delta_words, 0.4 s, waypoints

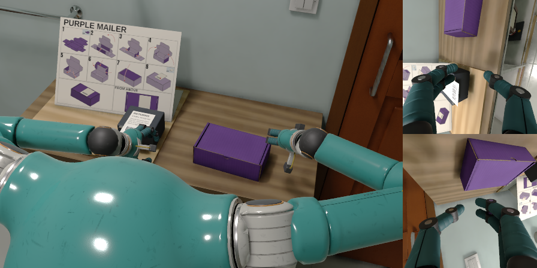R 255 835 975, -14 62 77, -97 -26 3, 20, tips 0 -19 145, 12 18 147, -12 18 147. L -113 881 974, 40 66 64, -15 73 -66, 50, tips 0 34 145, 12 -30 147, -12 -36 147. Base. Camera 995, 2 64 76, 100 -4 0

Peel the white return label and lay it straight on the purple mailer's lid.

R up 1 open 1t500500500i500501500m500500500 L left 76 down 5 away 26 tipaway 11 ccw 8 tipleft 6 close 12t500495500i500502499m500507500 B500500500
